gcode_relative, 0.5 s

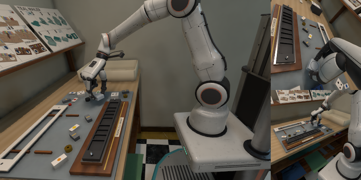R 585 -171 71, 1 0 -100, 66 75 1, 22, tips 21 36 176, 22 95 178, 9 63 90, -14 59 81, -31 59 73. Base. Camera 371 519 429, 1 -90 -45, -100 2 -6

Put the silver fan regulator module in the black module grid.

G91 G1 X-18.6 Y49.8 Z36.7 A0.0 B0.3 C-13.0 S7.2
M100 (ring) 0.3 1.5 -0.7
